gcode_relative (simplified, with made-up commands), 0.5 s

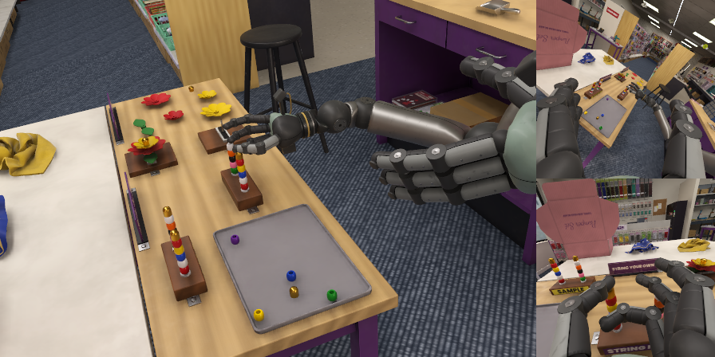R 790 -358 139, 93 37 -2, 37 -93 -1, 29, tips 0 -25 144, 23 49 147, 0 22 147, -23 -22 98. L 473 174 433, 70 -70 -15, -61 -68 41, 126, tips 0 76 145, 23 -74 147, 0 -74 147, -23 -74 147. Base. Camera 571 630 668, 14 -84 -53, -99 -8 -12

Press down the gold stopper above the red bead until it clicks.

T1 G91 G1 X-11.8 Y20.1 Z7.2 A0.0 B0.0 C0.0 S29.8
T2 G91 G1 X0.1 Y-0.6 Z0.1
